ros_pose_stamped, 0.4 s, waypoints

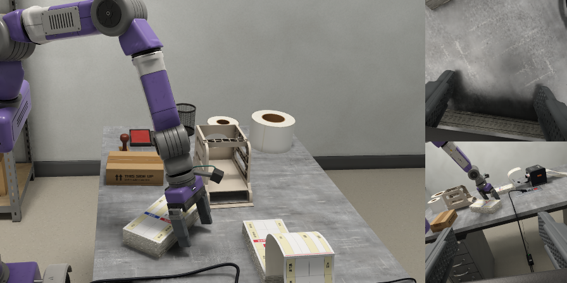R 433 -120 256, -3 100 -7, 99 2 -11, 94. L 334 619 30, 21 27 -94, 79 -61 0, 94. Camera 1206 447 681, -88 20 -42, 18 98 8
right_pose: {position: {x: 0.4328, y: -0.1202, z: 0.2561}, orientation: {x: -0.538, y: -0.496, z: -0.448, w: 0.514}}
right_gripper: {position: 0.0940}
left_pose: {position: {x: 0.3336, y: 0.6190, z: 0.0300}, orientation: {x: -0.885, y: -0.433, z: -0.154, w: 0.076}}
left_gripper: {position: 0.0940}

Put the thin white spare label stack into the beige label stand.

right_pose: {position: {x: 0.4327, y: -0.1205, z: 0.2562}, orientation: {x: -0.538, y: -0.496, z: -0.448, w: 0.514}}
left_pose: {position: {x: 0.3192, y: 0.5815, z: 0.0247}, orientation: {x: -0.901, y: -0.397, z: -0.157, w: 0.070}}
